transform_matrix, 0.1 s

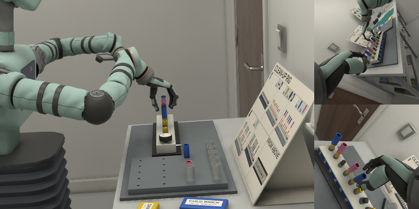R 541 8 124, 7 2 -100, 95 31 7, 34, tips 13 15 105, 20 62 105, 5 62 105. L 429 288 145, 17 -20 -97, -62 74 -26, 0, tips 28 -65 80, 24 -92 102, 5 -34 53. Base. Camera 549 -1659 576, -2 97 -26, 100 0 -7
right matrix: -0.306 0.950 0.067 0.541 0.952 0.306 0.021 0.008 -0.001 0.070 -0.998 0.124; gripper: 0.034; thumb: 0.013 0.015 0.105; index: 0.020 0.062 0.105; middle: 0.005 0.062 0.105
left matrix: -0.767 -0.621 0.165 0.429 -0.642 0.740 -0.199 0.288 0.001 -0.259 -0.966 0.145; gripper: 0.000; thumb: 0.028 -0.065 0.080; index: 0.024 -0.092 0.102; middle: 0.005 -0.034 0.053
base: 0.000 0.000 0.000

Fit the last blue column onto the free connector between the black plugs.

right matrix: -0.306 0.950 0.067 0.542 0.952 0.305 0.021 -0.003 0.000 0.070 -0.998 0.139; gripper: 0.038; thumb: 0.013 0.014 0.104; index: 0.020 0.065 0.105; middle: 0.005 0.064 0.105
left matrix: -0.766 -0.621 0.165 0.429 -0.642 0.740 -0.198 0.288 0.001 -0.258 -0.966 0.144; thumb: 0.028 -0.066 0.079
